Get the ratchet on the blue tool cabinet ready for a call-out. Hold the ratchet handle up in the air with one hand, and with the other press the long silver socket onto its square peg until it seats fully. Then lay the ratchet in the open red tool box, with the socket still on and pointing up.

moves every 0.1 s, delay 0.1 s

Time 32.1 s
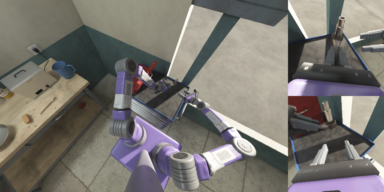C564 R589700355463550578590501543056e623643240 L562694373574554540547500412015e475604343

L471444518500484500500e490448468
L469443519500484500500e490450463
R500500499 L467444520500484501500
L462449524499484501500
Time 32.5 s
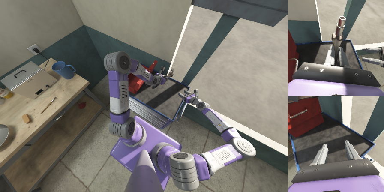C564 R589700355463550578590501543056e623644241 L549671381563555555566500425015e470583330

L458454527499484501500
L453462531499485501500
L450470534499486500500
L447480536499491500500
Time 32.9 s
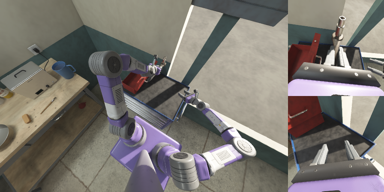C564 R589700355463550578590501543056e623643240 L534655391550557566580500439015e464570316

L447489536
L448496535500500501500
L450501534499500501500
L450507533
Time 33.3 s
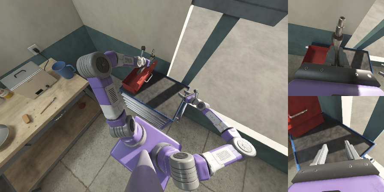C564 R589700355463550578590501543056e623643240 L510650407545558568584500445015e453572315

L450516533499499501500
L456531528
L467545521
L479556512499500500500
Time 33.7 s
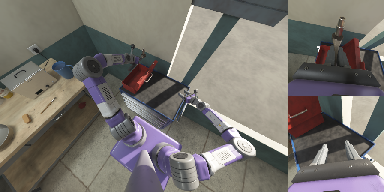C564 R589700355463550578590501543056e623643240 L490661421544560567584500446015e438585322

L489560505499500501500
L496559500499500501500
L500556497499500501500
L500544497
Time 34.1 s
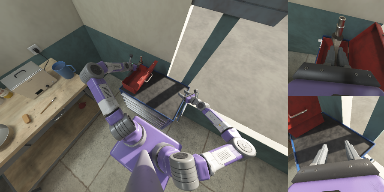C564 R589700355463550578590501543056e623643240 L485686423543561567584500446015e431603331

L501530497
L500514498
L500504498
hold
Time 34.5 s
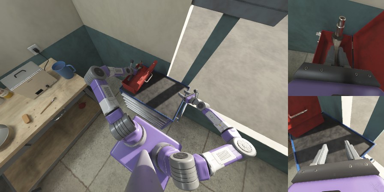C564 R589700355463550578590501543056e623643240 L485697423543561566584500446015e430613334

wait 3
L501498499
hold
hold
L500498499
hold
hold
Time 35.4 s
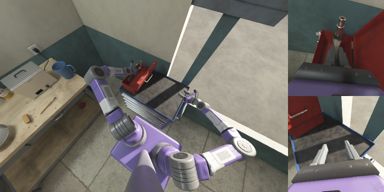C564 R589700355463550578590501543056e623643240 L486697422543561566584500446015e430613334

L502506502
L503515504
L505530506499500500500
L504540507
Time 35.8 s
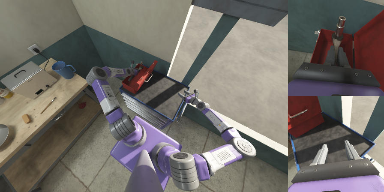C564 R589700355463550578590501543056e623643240 L487702424543561566584500446015e431616336

L504546504
L502546502
L501543500
L500538499
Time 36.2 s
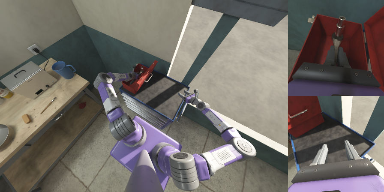C564 R589700355463550578590501543056e623643240 L488722426543562566584499445015e433634339

L499528499
L498519499
L499510499
L500507498
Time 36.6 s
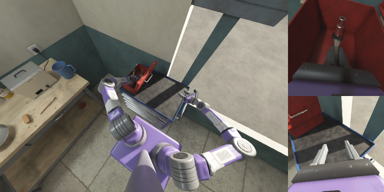C564 R589700355463550578590501543056e623643240 L488733426543562566584500446015e433647339

hold
L500504499
hold
hold
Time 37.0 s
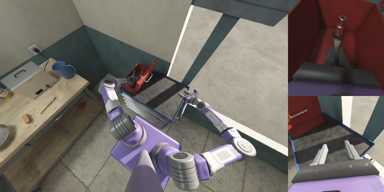C564 R589700355463550578590501543056e623643241 L488734426543561566584500446015e433649339

L500502500500500500525
hold
hold
L500501500
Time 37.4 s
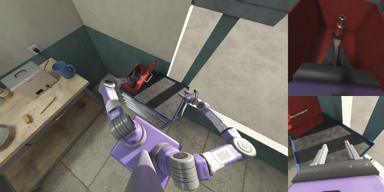C564 R589700355463550578590501543056e623643241 L488735426543562566584500446027e433650339

hold
hold
L500498499
L499492499
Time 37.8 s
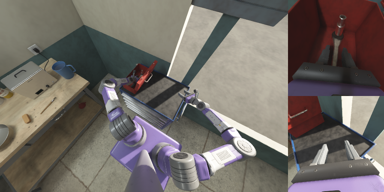C564 R589700355463550578590501543056e623643241 L488735426543561566584500446040e433650339

L498482498
L496466494
L495451490499500501500
L492443487496501503500
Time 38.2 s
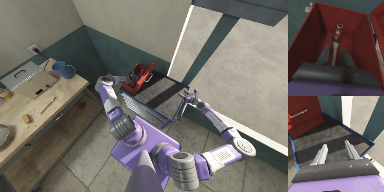C564 R589700355463550578590501543056e623643240 L487727424543561566584500446040e431641339

L490443483493503504500
L487445477492504505500
L483449471491504506500
L480456467491504506500
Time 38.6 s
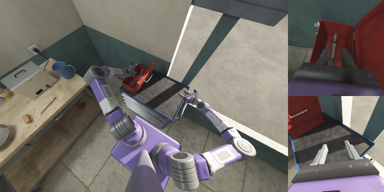C564 R589700355463550578590501543056e623643240 L482701416541570559582500443040e430612334

L479465466492504506500
L483476472494503504500e496470476
L489485481496502503500e495482482
L494493491e497492491
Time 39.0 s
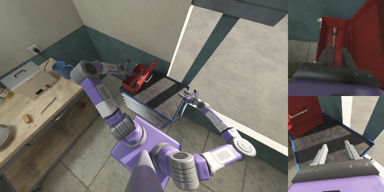C564 R589700355463550578590501543056e623644241 L474687403538578550579500439040e430592323

L498498497e500497497
L500500500499501500500
hold
hold
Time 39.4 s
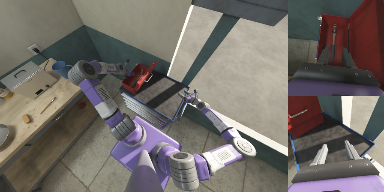C564 R589700355463550578590501543056e623643241 L473686402537579548579500438040e430590321

hold
hold
hold
hold
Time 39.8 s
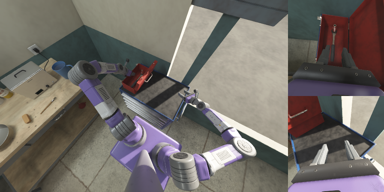C564 R589700355463550578590501543056e623643241 L473686402538579548579500438040e430590321

hold
hold
hold
hold
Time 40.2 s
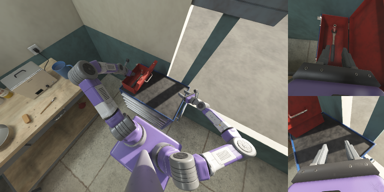C564 R589700355463550578590501543056e623643241 L473686402538579548579500438040e430590321

done
